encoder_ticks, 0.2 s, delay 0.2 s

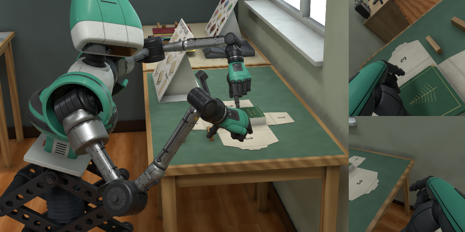R joints 49 33 6 115 72 -99 31, 528 -197 147, -13 59 -80, 98 22 0, 72, tips 15 -12 123, 15 105 124, 6 44 74, -9 40 67, -21 39 59. L joints 105 67 -79 88 121 -79 -60, 553 286 83, -1 0 -100, -17 99 0, 71, tips 15 13 123, 15 -104 124, 6 -44 74, -10 -40 66, -21 -39 60. Torso joints 114. Base. Camera 500 -1733 760, -8 94 -34, 100 7 -4
2604,2421,2114,3359,2869,925,2404,72,15,-12,123,15,105,124,6,44,74,-9,40,67,-21,39,59,3240,2814,1153,3053,3420,1145,1367,71,15,13,123,15,-104,124,6,-44,74,-10,-40,66,-21,-39,60,114,0,0,2048

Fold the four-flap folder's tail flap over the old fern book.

2798,2293,1824,3324,2811,997,2516,72,15,-12,123,15,106,124,6,44,74,-10,40,66,-21,39,59,3240,2815,1154,3053,3421,1145,1367,71,16,12,123,15,-106,124,6,-44,74,-10,-40,66,-21,-39,60,114,0,0,2048
